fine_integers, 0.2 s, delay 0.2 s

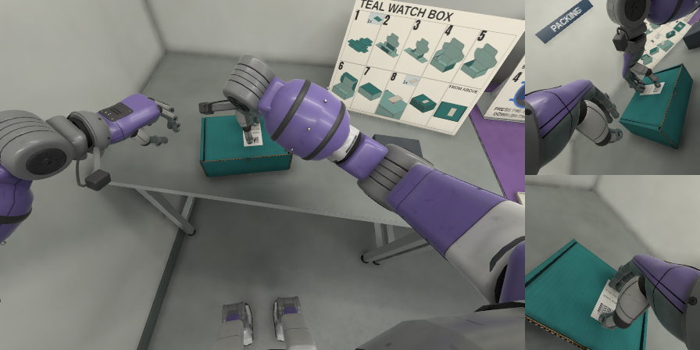R 492 -8 951, -9 -5 -100, 100 1 -9, 51, tips 15 14 124, 22 80 126, 4 80 125, -13 80 122. L 437 169 1025, 36 -16 -92, -69 62 -38, 18, tips 15 -30 124, 23 -64 125, 7 -63 126, -10 -40 66. Base. Head -6 60. Camera 102 -7 1389, 50 -5 -87, -10 -99 0
49235,-844,95091,-21846,-22102,1456,5082,1538,1373,12387,2151,7959,12570,398,7951,12549,-1297,7983,12192,43670,16869,102463,-11881,25767,-4359,1824,1526,-3017,12429,2327,-6377,12494,668,-6306,12570,-1011,-4021,6592,0,0,0,-1007,10500

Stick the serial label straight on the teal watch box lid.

49143,-918,94689,-21997,-22060,1362,5116,1535,1460,12420,2094,7954,12517,401,7965,12553,-1303,8020,12185,43648,16856,102387,-11885,25774,-4357,1822,1583,-2999,12445,2323,-6370,12491,670,-6301,12573,-1010,-4020,6628,-10,-3,0,-1007,10500
